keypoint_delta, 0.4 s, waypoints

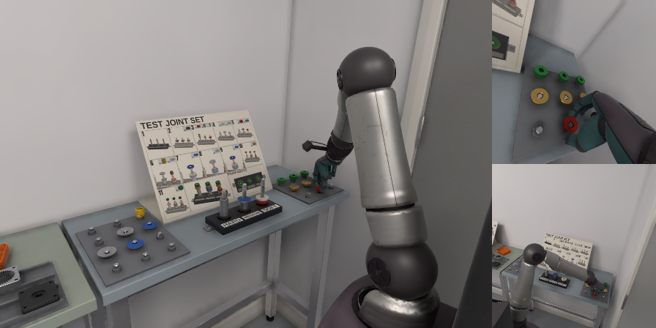R 270 415 1006, 0 100 0, -8 0 100, 29, tips 15 25 125, 24 69 126, 6 68 126, -10 40 66, -21 39 60. Base. Camera 428, 1 32 95, 100 -3 0

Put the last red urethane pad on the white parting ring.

R499483500499501516501501485t501508498i500498498m500496499r500500495l501500495
